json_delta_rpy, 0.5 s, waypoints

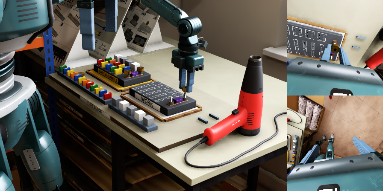R 405 -299 1249, 0 0 -100, 0 -100 0, 110. L 450 385 880, -1 0 -100, 77 -63 -1, 26. Base. Camera 700 -1094 1491, -24 89 -40, 96 26 1

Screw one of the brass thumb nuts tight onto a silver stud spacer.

{"right": {"position": {"x": -0.4, "y": 0.1, "z": 0.0}}, "left": {"position": {"x": -1.0, "y": 1.1, "z": -4.3}, "rotation": {"roll": 0.0, "pitch": 0.0, "yaw": -0.1}, "grip": 0.00}, "base": {"forward": -0.2, "left": -0.1, "turn_left": 0.0}}
